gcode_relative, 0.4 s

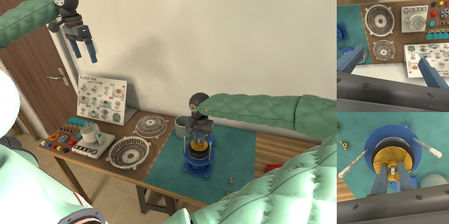R 656 -99 951, 0 0 -100, -21 98 0, 21. L 516 350 1334, 0 0 -100, 8 100 0, 110. Base. Camera 107 -363 1571, 64 49 -59, 56 -82 -8

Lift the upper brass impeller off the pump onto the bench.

T1 G91 G1 X0.0 Y-1.3 Z44.2 A0.0 B0.0 C0.0 S9.8
T2 G91 G1 X0.3 Y-0.1 Z-0.1
